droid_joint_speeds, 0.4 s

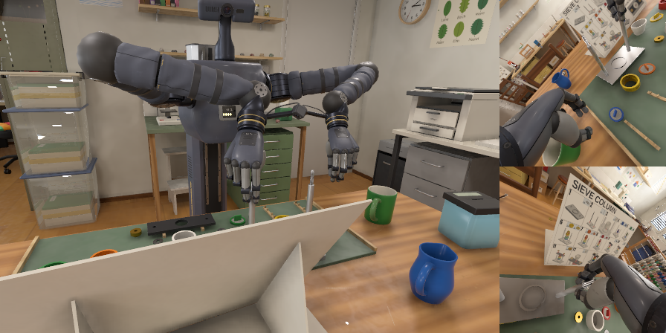R joints 107 38 -110 115 65 -94 119, 523 -190 168, 0 0 -100, 73 -68 0, 5, tips 15 36 124, 23 56 125, 6 56 124, -10 43 56, -22 42 51. L joints 107 52 -116 127 59 -49 58, 470 127 142, 0 -1 -100, -86 51 0, 27, tips 15 -26 124, 23 -68 125, 7 -68 125, -10 -40 66, -21 -39 60. Torso joints 593. Base. Camera 977 -500 411, -79 53 -31, 55 84 2

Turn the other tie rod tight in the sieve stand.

[0.18, -0.62, -0.37, -0.86, 1.20, -0.40, 1.55, 1.00, 0.000, -0.004, 0.001, 0.000, 0.000, 0.000, 0.001, 0.002, 0.002, 0.000, 0.000, 0.000, 0.000, 0.000, 0.000, 0.01, 0.00, 0.00, 0.00, 0.01, -0.01, 0.00, 0.72, 0.000, 0.000, 0.000, 0.000, 0.000, 0.000, 0.000, 0.000, 0.000, 0.000, 0.000, 0.000, 0.000, 0.000, 0.000, -0.004, 0.000, 0.000, 0.000]
